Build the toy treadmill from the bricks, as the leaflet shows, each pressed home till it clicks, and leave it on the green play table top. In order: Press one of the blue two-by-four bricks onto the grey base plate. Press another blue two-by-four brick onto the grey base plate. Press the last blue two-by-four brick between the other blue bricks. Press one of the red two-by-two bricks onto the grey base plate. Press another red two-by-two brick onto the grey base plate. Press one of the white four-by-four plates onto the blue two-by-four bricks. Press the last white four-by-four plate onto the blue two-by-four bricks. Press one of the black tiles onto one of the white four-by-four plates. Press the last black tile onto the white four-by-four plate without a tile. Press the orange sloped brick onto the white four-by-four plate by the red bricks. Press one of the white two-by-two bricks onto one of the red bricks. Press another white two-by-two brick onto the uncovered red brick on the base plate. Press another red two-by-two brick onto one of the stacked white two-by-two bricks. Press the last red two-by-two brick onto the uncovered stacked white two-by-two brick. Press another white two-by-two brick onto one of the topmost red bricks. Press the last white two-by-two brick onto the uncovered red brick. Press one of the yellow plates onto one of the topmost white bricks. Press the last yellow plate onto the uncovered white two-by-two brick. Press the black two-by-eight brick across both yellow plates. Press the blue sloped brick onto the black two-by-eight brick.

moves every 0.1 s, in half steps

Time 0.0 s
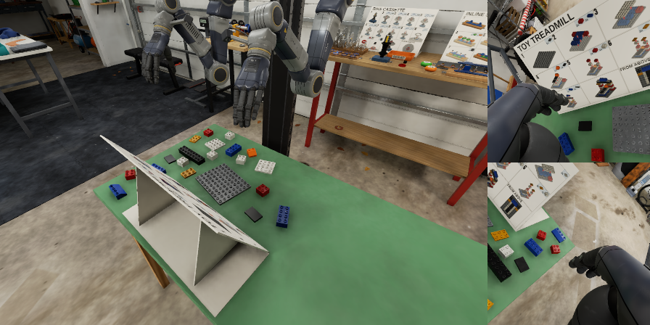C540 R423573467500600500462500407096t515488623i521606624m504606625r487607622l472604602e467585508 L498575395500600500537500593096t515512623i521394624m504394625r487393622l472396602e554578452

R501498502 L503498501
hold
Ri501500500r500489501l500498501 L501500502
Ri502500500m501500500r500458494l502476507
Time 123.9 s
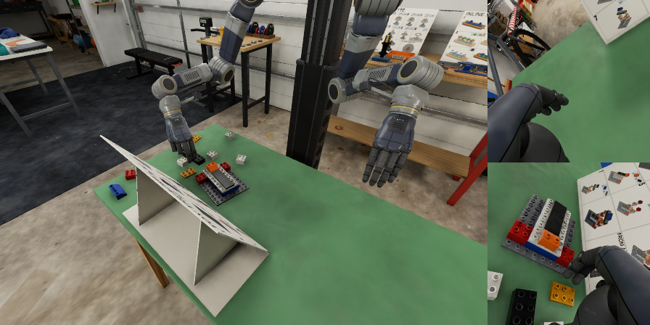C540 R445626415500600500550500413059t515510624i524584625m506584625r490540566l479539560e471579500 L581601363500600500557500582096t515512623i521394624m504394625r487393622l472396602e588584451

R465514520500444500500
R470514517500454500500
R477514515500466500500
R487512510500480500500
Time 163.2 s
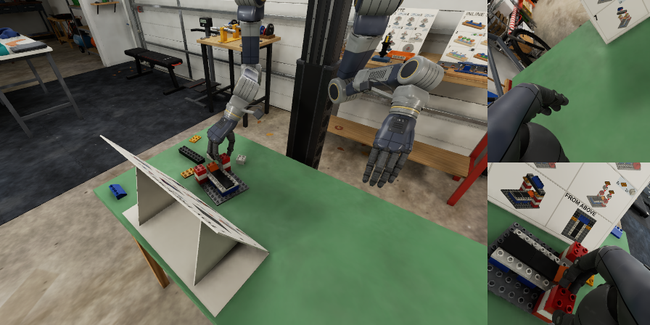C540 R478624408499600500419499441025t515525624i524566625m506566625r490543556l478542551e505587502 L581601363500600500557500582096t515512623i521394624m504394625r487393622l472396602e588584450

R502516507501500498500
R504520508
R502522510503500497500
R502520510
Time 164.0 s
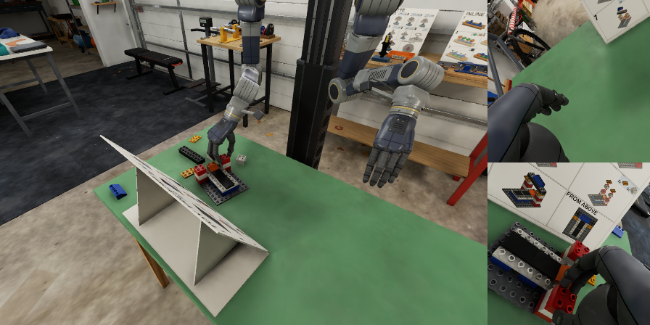C540 R478625408500600499419499441026t515525624i523566625m505566624r490543556l478542551e505587502 L581601363500600500557500582096t515512623i521394624m504394625r487393622l472396602e588584451

R500500500t500499500i500501500m500501500
R502496501t500498500i500503500m500503500
R500478503t500498500i500504500m500504500
R499458504499498502500t500493500i500508500m500508500r500499502l500499501
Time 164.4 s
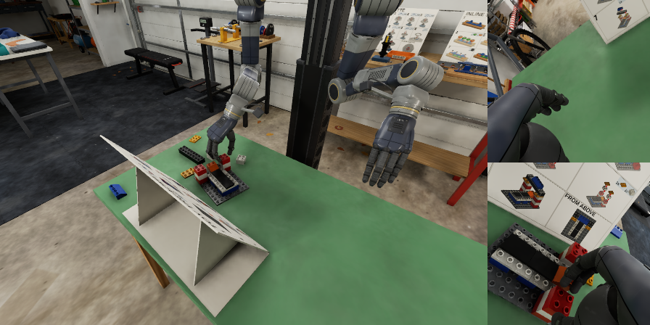C540 R478622408500600500419500441034t515522624i523570625m505570625r490543556l478542551e504587502 L581601363500600500557500582096t515512623i521394624m504394625r487393622l472396602e588584450

R494458511499484502500t500487500i500514500m500514500r500497503l500500503
R488470521500468500500i500512500r500498506l500499503
R481482533501450498500m501507500r500499504l501498505
R477490541500436500500l500499503
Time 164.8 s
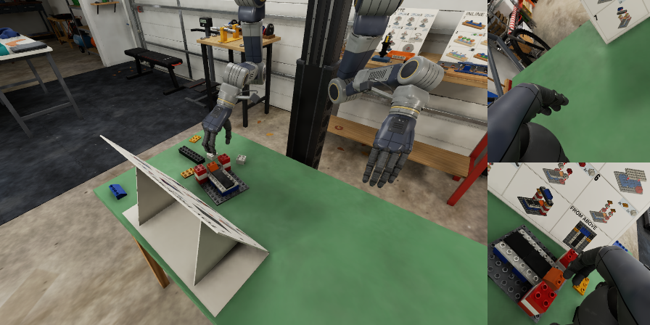C540 R475616413501600500440501420058t515510624i523583625m506583625r490540562l478540556e509586506 L581601363500600500557500582096t515512623i521394624m504394625r487393622l472396602e588584450

R476498542500430500500r500500502l500500503
R477502538500428500500r500500502l500500502
R479506535499428502500r500500502
R481510533499428502500r500500502
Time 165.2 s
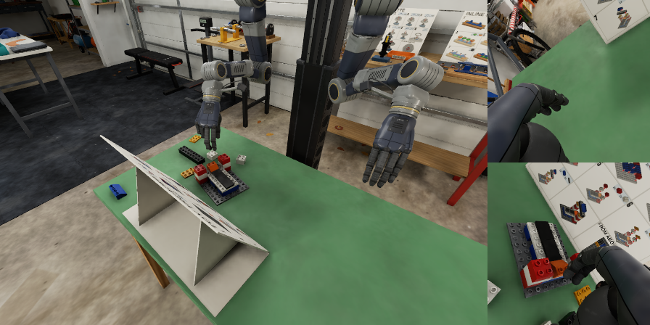C540 R470617421500600500488500401059t515509624i523584625m506583625r490540564l478540558e514586508 L581601363500600500557500582096t515512623i521394624m504394625r487393622l472396602e588584450

R482514532498428499500r500500502l501500501
R482518529498428499500r500500502
R483526527500428500500
R485532524500430500500l500499501
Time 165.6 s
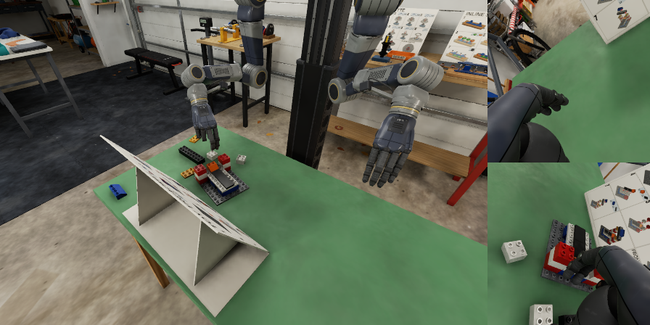C540 R466622427500600500541500409059t515509624i523584625m506583625r490540566l479540559e508587500 L581601363500600500557500582096t515512623i521394624m504394625r487393622l472396602e588584450

R490534518500438500500
R494534513500446500500
R496532507500460500500
R499526504500472500500
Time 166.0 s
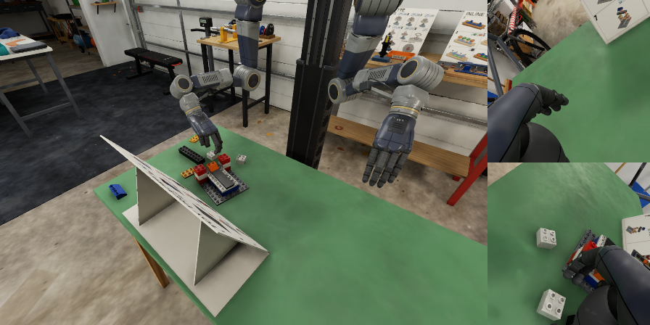C540 R464630429501600500571499429059t515509624i523584625m506583625r490540566l479539560e500587494 L581601363500600500557500582096t515512623i521394624m504394625r487393622l472396602e588584451

R500516503502486501500
hold
hold
hold
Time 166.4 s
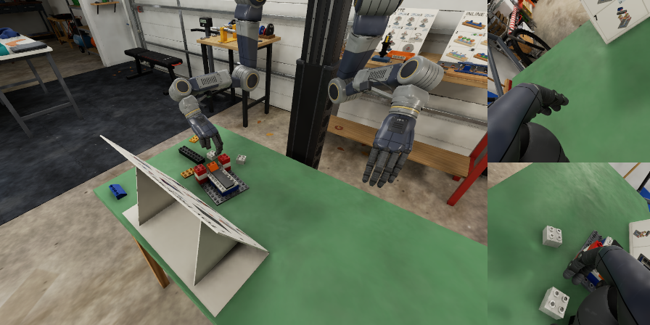C540 R464631430500600500573500432059t515509624i523584625m506583625r490540566l479539560e499587493 L581601363500600500557500582096t515512623i521394624m504394625r487393622l472396602e588584451

R503512500500498500500t500510500i500491500m500492500
R503524500t500513500i500488500m500489500
R503526500t500512500i500488500m500489500
R502520501t500510500i500488500m500489500
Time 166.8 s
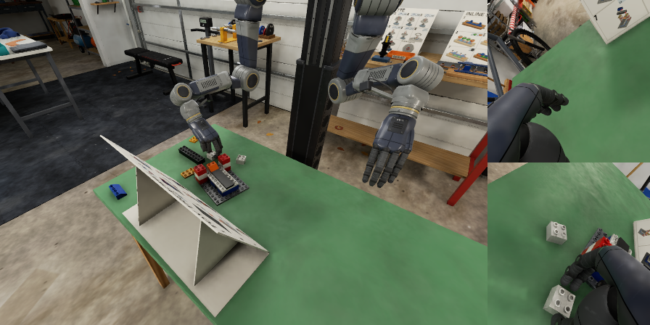C540 R464636429501600500574500433034t515522624i523571625m506572625r490540566l479539560e499587493 L581601363500600500557500582096t515512623i521394624m504394625r487393622l472396602e588584451

R502510501t500509500i500495500m500494500
Rt500503500i500495500m500496500
Rt500504499i500496499l500500499
Rt502517495i499490497m499492497r500500497l501501498
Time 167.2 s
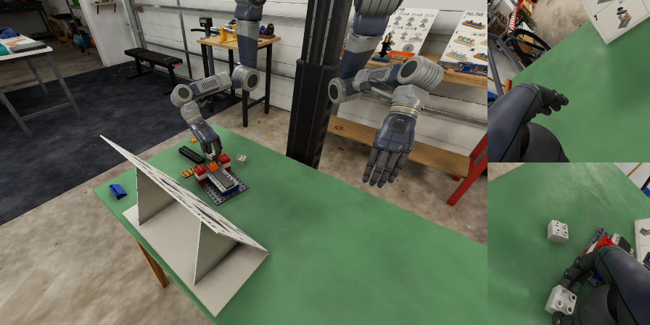C540 R464636429500600500574500433028t515524624i524567626m507568625r490540566l478539559e499587493 L581601363500600500557500582096t515512623i521394624m504394625r487393622l472396602e588584451

R500492503t503530489i498484495m499486494l501500497
R500480503t504533487i498483494m499485493r500500497l501500497
R502466501t504533488i497481494m499484494r500500497
R502460501r500500497l501500498
